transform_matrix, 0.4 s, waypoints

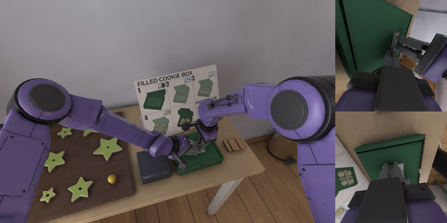R 545 -112 62, 0 0 -100, -93 -38 0, 15. L 500 -78 72, 30 -73 -61, 23 -57 79, 5. Base. Head 5 45. Camera 130 7 669, 70 6 -71, 9 -100 0
right matrix: 0.379 -0.926 0.003 0.545 -0.926 -0.379 0.004 -0.112 -0.002 -0.005 -1.000 0.062; gripper: 0.015
left matrix: 0.927 0.226 0.299 0.500 0.375 -0.571 -0.730 -0.078 0.006 0.789 -0.614 0.072; gripper: 0.005
base: 0.000 0.000 0.000
head: 0.086 0.787

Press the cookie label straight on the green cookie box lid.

right matrix: 0.377 -0.926 0.000 0.545 -0.926 -0.377 0.001 -0.112 -0.001 0.000 -1.000 0.058; gripper: 0.016
left matrix: 0.927 0.227 0.299 0.499 0.375 -0.571 -0.730 -0.078 0.005 0.789 -0.614 0.077; gripper: 0.016
